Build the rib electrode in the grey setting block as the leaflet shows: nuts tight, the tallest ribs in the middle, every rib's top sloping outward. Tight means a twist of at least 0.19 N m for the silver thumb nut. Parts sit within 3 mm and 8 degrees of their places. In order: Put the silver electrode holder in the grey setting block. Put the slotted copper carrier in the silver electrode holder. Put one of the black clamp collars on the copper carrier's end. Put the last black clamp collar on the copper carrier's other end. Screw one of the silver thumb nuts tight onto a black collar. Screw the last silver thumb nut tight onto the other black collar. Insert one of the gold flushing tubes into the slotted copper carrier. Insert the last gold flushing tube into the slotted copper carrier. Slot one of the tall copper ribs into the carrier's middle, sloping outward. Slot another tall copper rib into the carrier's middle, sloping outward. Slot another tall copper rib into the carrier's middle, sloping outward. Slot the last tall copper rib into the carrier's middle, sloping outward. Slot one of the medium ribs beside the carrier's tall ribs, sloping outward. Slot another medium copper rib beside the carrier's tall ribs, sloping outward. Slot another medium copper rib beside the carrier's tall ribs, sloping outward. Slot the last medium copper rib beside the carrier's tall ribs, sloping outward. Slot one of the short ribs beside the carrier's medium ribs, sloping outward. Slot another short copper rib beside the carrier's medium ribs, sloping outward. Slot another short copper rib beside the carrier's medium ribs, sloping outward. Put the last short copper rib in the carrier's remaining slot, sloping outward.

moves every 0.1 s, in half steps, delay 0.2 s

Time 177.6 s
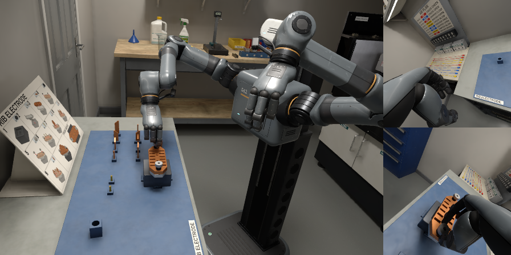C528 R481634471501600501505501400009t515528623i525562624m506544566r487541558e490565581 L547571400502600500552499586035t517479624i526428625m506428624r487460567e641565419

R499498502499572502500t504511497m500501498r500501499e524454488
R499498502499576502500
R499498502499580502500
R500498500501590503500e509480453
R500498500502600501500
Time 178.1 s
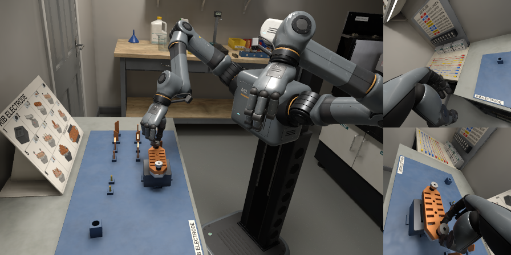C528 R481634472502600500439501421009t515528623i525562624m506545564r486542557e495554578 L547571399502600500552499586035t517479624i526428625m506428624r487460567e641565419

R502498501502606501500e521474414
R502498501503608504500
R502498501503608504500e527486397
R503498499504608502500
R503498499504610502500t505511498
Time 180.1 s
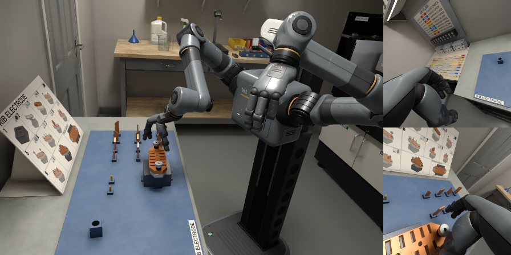C528 R482634473500600499427501569096t517488622i529601625m506601625r487540566e505552540 L547572399502600500552499586035t517479624i526428625m506428624r487460567e641565419

R500500500500496500500t500502501i500500499m500496500
R500500496500460500500t500507502i499494500m500488500
R499498493500418500500t500511502i499490500
R499498497500396500500t500513501m500488500e480480576
R501500503498392499500i499492499m500488500
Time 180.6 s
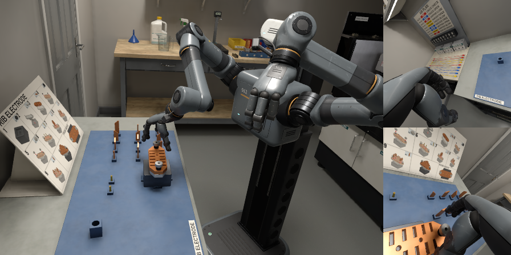C528 R482634471500600500410500544087t517493623i528595626m506596625r487540567e503551545 L547572399502600500552499586035t517479624i526428625m506428624r487460567e641565419

R501500503498392499500i499491499m500488500
R501502503498392499500t500505499i499490500m500488500e474512600
R502502501498392499500t500509500i499488500m500488500
R502500501498394499500t500511500i499488500m500488500e485524585
R499500502498404499500t500510500i500495500m500495500
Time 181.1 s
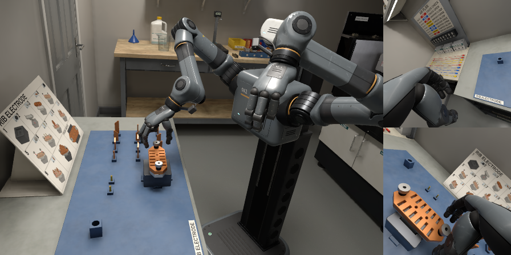C528 R482634472501600501415501448057t517506624i527580625m506578625r487540567e496551570 L547572399502600500552499586035t517479624i526428625m506428624r487460567e641565419

R499498502498416499500t500509500i500495500m500496500
R497498501498422499500t500510500
R496500500498428499500t500501499i500496499m500496499r500500499
R498500499500432500500t500501500i500499500m500499500r500501500e478540511
R498500499500430500500t500501500i500499500r500501500e463572510
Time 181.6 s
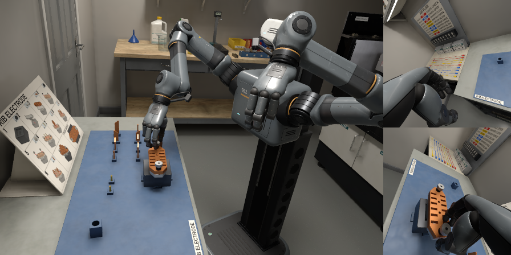C528 R482634472501600501477501403034t517520624i526571625m506570625r487540567e494556581 L547571399502600500552499586035t517479624i526428625m506428624r487460567e641565419

R497502501500422500500t500507500i500498500m500499500r500500499e456596502
R496500503500414500500t500503500i500499500m500501500r500499500e461596484
R499500502501406498500t500502500i500501500
R501500498501398498500r500500501
R502500496500392500500i500501500
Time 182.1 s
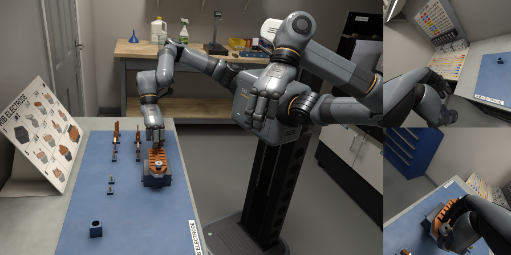C528 R482633472500600500558500418031t517523624i526570625m506570625r487540566e485577578 L547571400502600500552499586035t517479624i526428625m506428624r487460567e641565419

R501500498500392500500e498532397
R500502500502392501500
R500500500502392501500e521504387
R501500498504420502500
R501498498504462502500
